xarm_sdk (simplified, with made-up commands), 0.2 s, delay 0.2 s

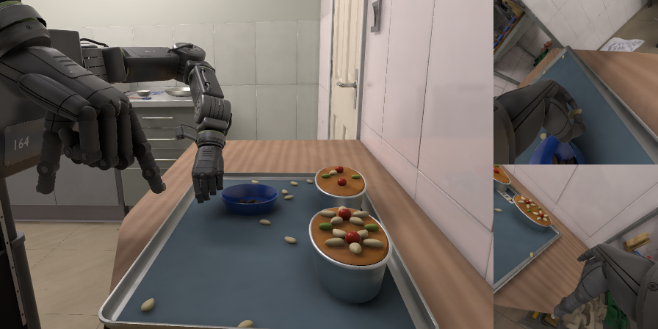R 418 -309 1166, 0 0 -100, 99 13 0, 61, tips 12 -11 103, 13 89 104, 5 36 62, -8 33 55, -18 33 50. L 359 145 967, 0 1 -100, -12 99 1, 3, tips 14 -26 90, 15 -47 92, 5 -36 58, -9 -34 51, -18 -34 46. Base. Camera 607 -600 1273, -19 94 -28, 98 19 -2
right.set_servo_cartesian([418.3, -308.9, 1165.8, 179.8, -0.1, 97.3])
right.set_gripper_position(641)
right.move_thumb(12.5, -10.6, 103.1)
right.move_index(13.1, 89.1, 103.8)
right.move_middle(5.2, 36.3, 62.0)
right.move_ring(-8.2, 33.2, 55.1)
right.move_little(-18.1, 33.1, 49.6)
left.set_servo_cartesian([358.5, 145.0, 966.9, 179.6, -0.1, -172.9])
left.set_gripper_position(30)
left.move_thumb(14.2, -26.4, 90.2)
left.move_index(15.4, -47.4, 91.8)
left.move_middle(5.5, -36.3, 57.9)
left.move_ring(-8.7, -34.3, 51.3)
left.move_little(-18.1, -33.9, 46.5)
base.move(0.0, 0.0, 0.0)

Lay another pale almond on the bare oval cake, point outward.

right.set_servo_cartesian([418.5, -308.9, 1165.7, 179.9, -0.1, 97.3])
right.set_gripper_position(640)
right.move_thumb(12.5, -10.1, 103.5)
right.move_index(13.3, 88.5, 103.9)
right.move_middle(5.2, 36.3, 62.2)
right.move_little(-18.3, 33.1, 49.2)
left.set_servo_cartesian([451.2, 161.6, 991.7, 180.0, 0.1, -140.0])
left.set_gripper_position(4)
left.move_thumb(14.3, -29.2, 89.1)
left.move_index(15.3, -44.9, 90.6)
left.move_middle(5.4, -36.3, 57.8)
left.move_ring(-8.8, -34.5, 51.1)
left.move_little(-17.7, -34.0, 46.4)
base.move(-0.2, -0.1, 0.0)
